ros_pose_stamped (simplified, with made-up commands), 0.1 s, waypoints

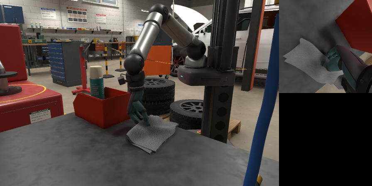R 383 480 34, -61 36 -71, 62 -33 -71, 0, tips 20 42 124, 22 57 127, 4 53 126, -12 48 122, -28 49 109. Camera 430 1182 346, -3 -97 -26, -100 3 0
pose: {position: {x: 0.3833, y: 0.4799, z: 0.0339}, orientation: {x: -0.795, y: -0.471, z: 0.186, w: 0.334}}
gripper: {position: 0.0000}
thumb: {thumb_x: 0.0202, thumb_y: 0.0416, thumb_z: 0.1241}
index: {index_x: 0.0222, index_y: 0.0569, index_z: 0.1267}
middle: {middle_x: 0.0041, middle_y: 0.0526, middle_z: 0.1257}
ring: {ring_x: -0.0124, ring_y: 0.0478, ring_z: 0.1222}
little: {little_x: -0.0276, little_y: 0.0494, little_z: 0.1093}

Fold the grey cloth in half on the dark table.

pose: {position: {x: 0.3903, y: 0.4877, z: 0.0333}, orientation: {x: -0.788, y: -0.482, z: 0.195, w: 0.329}}
thumb: {thumb_x: 0.0181, thumb_y: 0.0617, thumb_z: 0.1151}
index: {index_x: 0.0203, index_y: 0.0410, index_z: 0.1205}
middle: {middle_x: 0.0046, middle_y: 0.0459, middle_z: 0.1224}
ring: {ring_x: -0.0122, ring_y: 0.0469, ring_z: 0.1218}
little: {little_x: -0.0276, little_y: 0.0493, little_z: 0.1093}
